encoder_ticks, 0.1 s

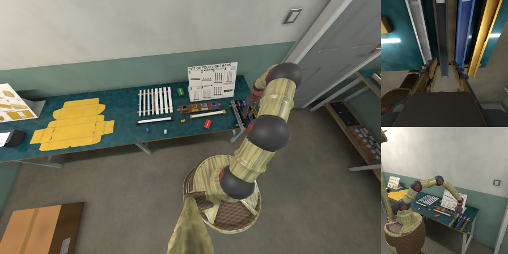R joints 34 40 33 69 -10 51 -27, 509 -370 815, -26 1 -97, -1 -100 -1, 40. Torso joints 256. Base. Head -9 64. Camera 39 177 1726, 43 -6 -90, -15 -99 0
2437,2504,2418,2834,1931,2630,1746,40,256,0,0,2048,1950,2779

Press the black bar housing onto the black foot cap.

2436,2518,2424,2829,1930,2610,1744,40,256,0,0,2048,1950,2779
